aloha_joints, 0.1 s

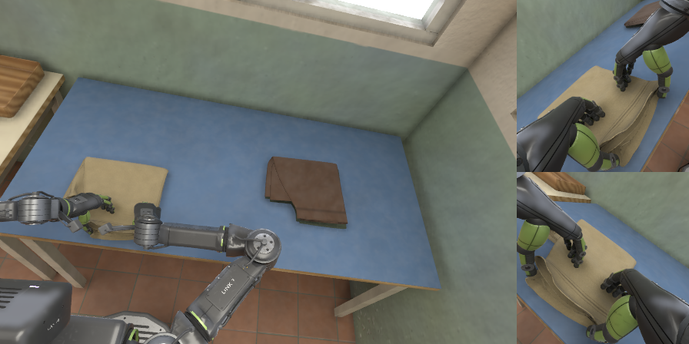R joints 92 40 -96 130 -129 71 -92, 411 -44 25, -3 17 -98, 98 22 1, 69, tips 15 5 125, 21 89 126, 4 90 126, -13 86 122, -29 91 109. L joints 81 49 -84 129 57 -65 64, 412 77 25, -6 -16 -99, -91 40 -1, 70, tips 15 -4 125, 21 -89 126, 4 -90 126, -12 -86 122, -28 -89 109. Torso joints 274. Base. Camera 4 -277 983, 58 -11 -81, 6 -98 18
[1.419, 0.863, -1.470, 2.252, 1.002, -1.140, 1.119, 0.73, 0.015, -0.004, 0.125, 0.021, -0.089, 0.126, 0.004, -0.090, 0.126, -0.012, -0.086, 0.122, -0.028, -0.089, 0.109, 1.600, 0.696, -1.672, 2.265, -2.249, 1.234, -1.599, 0.72, 0.015, 0.005, 0.125, 0.021, 0.089, 0.126, 0.004, 0.090, 0.126, -0.013, 0.086, 0.122, -0.029, 0.091, 0.109, 0.274, 0.000, 0.000, 0.000]

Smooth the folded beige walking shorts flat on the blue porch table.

[1.433, 0.851, -1.466, 2.225, 1.060, -1.154, 1.096, 0.76, 0.015, -0.002, 0.124, 0.021, -0.090, 0.126, 0.004, -0.091, 0.126, -0.012, -0.091, 0.121, -0.028, -0.093, 0.108, 1.612, 0.689, -1.665, 2.243, -2.188, 1.234, -1.625, 0.75, 0.015, 0.003, 0.125, 0.021, 0.090, 0.126, 0.004, 0.091, 0.126, -0.013, 0.090, 0.122, -0.028, 0.092, 0.109, 0.274, 0.000, 0.000, 0.000]
